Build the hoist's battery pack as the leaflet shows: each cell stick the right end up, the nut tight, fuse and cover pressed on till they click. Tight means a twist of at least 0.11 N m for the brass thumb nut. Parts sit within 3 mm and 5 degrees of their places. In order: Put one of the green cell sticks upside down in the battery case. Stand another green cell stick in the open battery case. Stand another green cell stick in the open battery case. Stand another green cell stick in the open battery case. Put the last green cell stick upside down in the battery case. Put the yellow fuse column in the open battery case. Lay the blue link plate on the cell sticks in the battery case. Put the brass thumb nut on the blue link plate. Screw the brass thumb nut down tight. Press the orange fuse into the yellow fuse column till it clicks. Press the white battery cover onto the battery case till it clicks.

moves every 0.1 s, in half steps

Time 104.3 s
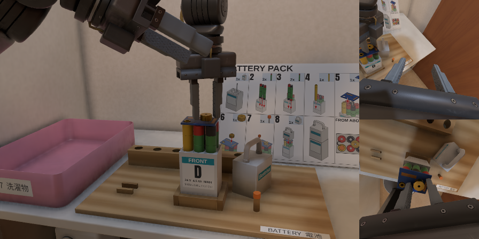C516 R512545410500600500598500520033e560443393 L506509364583550522538478410060e395520367

R498500501500374500500e493482508
R500498500500374500500 Le500500500
R499498498502372499500
R499498498501372502500e501502497
R500502500500372500500
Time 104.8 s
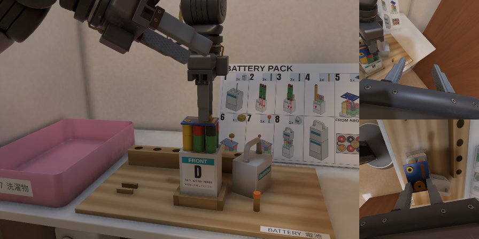C516 R511545410500600500514500599033e558439395 L505509364583550522538478410060e395520367

R502502499500374500500
R500500500500374500500
R500498500500382500500
R498498501500424500500
R500500500500468500500
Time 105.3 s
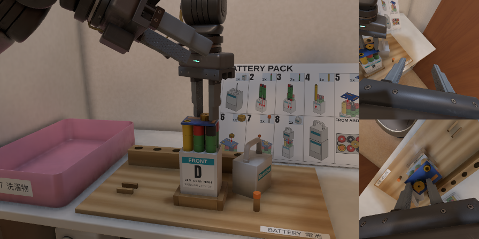C516 R511545410500600500432500573033e558438395 L506509364583550522538478410060e395520367

R500500500
hold
hold
R500500500500500500494
hold
hold
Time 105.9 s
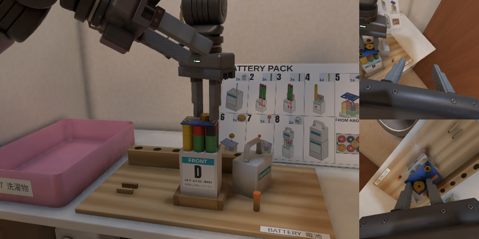C516 R511545410500600500431500572027e558438395 L506509364583550522538478410060e395520367

R500500500500500500494
hold
R500500500500500500494
hold
R500500500500500500494
R500500500500528500500
R500500500500574500500
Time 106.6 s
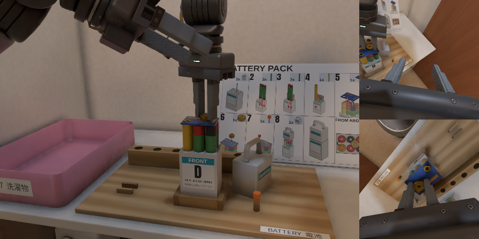C516 R511545410500600500435500576023e558438395 L506509364583550522538478410060e395520367

R500500500500610500500
R499500498500626500500e505514496
R499500498500628500500
R500500500500628500500
R500500500500626500500
